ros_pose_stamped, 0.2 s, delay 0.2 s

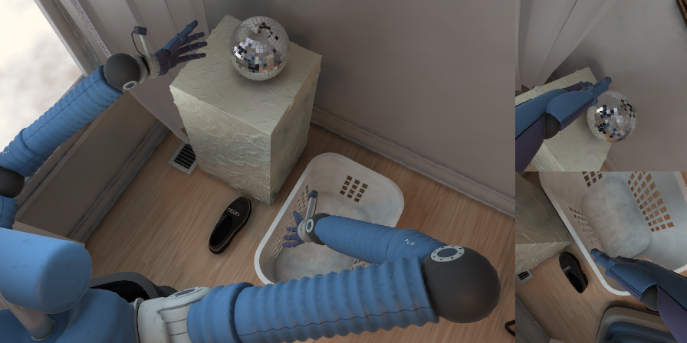R 371 -502 465, 50 75 -44, -19 -40 -90, 33, tips 78 101 99, 34 144 127, 6 154 135, -22 145 128. L 762 -435 849, -19 -98 -8, -82 11 56, 48, tips 78 -101 98, 36 -158 114, 6 -169 120, -24 -159 115. Camera 19 -392 1713, 40 -8 -91, -26 -97 -2
right_pose: {position: {x: 0.3712, y: -0.5020, z: 0.4650}, orientation: {x: -0.819, y: 0.221, z: -0.171, w: 0.501}}
right_gripper: {position: 0.0329}
right_thumb: {thumb_x: 0.0775, thumb_y: 0.1010, thumb_z: 0.0986}
right_index: {index_x: 0.0336, index_y: 0.1437, index_z: 0.1267}
right_middle: {middle_x: 0.0061, middle_y: 0.1542, middle_z: 0.1349}
right_ring: {ring_x: -0.0221, ring_y: 0.1449, ring_z: 0.1284}
left_pose: {position: {x: 0.7617, y: -0.4352, z: 0.8488}, orientation: {x: 0.616, y: -0.402, z: 0.259, w: 0.626}}
left_gripper: {position: 0.0476}
left_thumb: {thumb_x: 0.0775, thumb_y: -0.1008, thumb_z: 0.0983}
left_index: {index_x: 0.0359, index_y: -0.1576, index_z: 0.1141}
left_middle: {middle_x: 0.0062, middle_y: -0.1692, middle_z: 0.1204}
left_ring: {ring_x: -0.0240, ring_y: -0.1593, ring_z: 0.1151}

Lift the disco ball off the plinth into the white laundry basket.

right_pose: {position: {x: 0.4273, y: -0.5245, z: 0.5443}, orientation: {x: -0.829, y: 0.215, z: -0.201, w: 0.475}}
right_gripper: {position: 0.0327}
right_thumb: {thumb_x: 0.0780, thumb_y: 0.1010, thumb_z: 0.0978}
right_middle: {middle_x: 0.0062, middle_y: 0.1542, middle_z: 0.1349}
right_ring: {ring_x: -0.0229, ring_y: 0.1449, ring_z: 0.1284}
left_pose: {position: {x: 0.7655, y: -0.4389, z: 0.8461}, orientation: {x: 0.617, y: -0.400, z: 0.259, w: 0.626}}
left_thumb: {thumb_x: 0.0775, thumb_y: -0.1010, thumb_z: 0.0985}
left_index: {index_x: 0.0360, index_y: -0.1577, index_z: 0.1140}
left_middle: {middle_x: 0.0062, middle_y: -0.1692, middle_z: 0.1203}
left_ring: {ring_x: -0.0240, ring_y: -0.1593, ring_z: 0.1150}
